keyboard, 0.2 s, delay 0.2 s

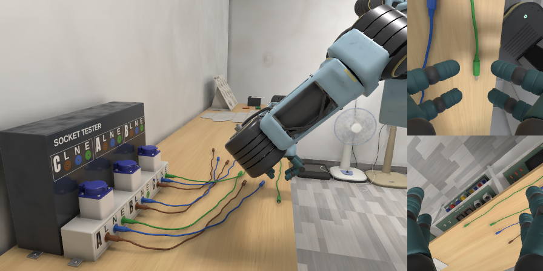R 526 58 1011, 0 100 0, -81 0 -59, 112, tips 19 -66 131, 19 66 131, -19 66 131, -19 -66 131. L 230 355 824, 1 100 1, 97 -1 -26, 29, tips 19 22 109, 19 -22 109, -19 -22 109, -19 22 109. Base. Camera 416, 0 26 97, 100 0 0

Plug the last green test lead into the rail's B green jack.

L> d1 f23 w1 x18 thumb 0 -6 -4 index 0 9 -6 middle 0 9 -6 ring 0 -9 -6
